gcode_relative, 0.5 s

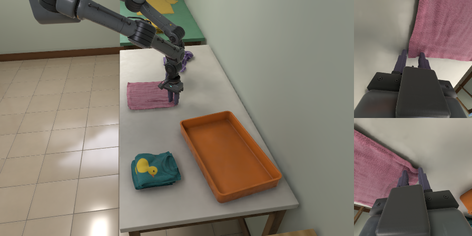R 493 -131 24, 0 0 -100, 71 -71 0, 28. L 505 101 23, -23 -14 -96, -97 0 24, 34. Base. Camera 311 -1389 933, 12 77 -63, 99 -16 0

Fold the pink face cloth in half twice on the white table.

T1 G91 G1 X-0.1 Y0.0 Z26.6 A0.0 B0.0 C6.7 S28.4
T2 G91 G1 X8.6 Y2.2 Z19.1 A1.2 B-3.1 C-0.2 S33.8
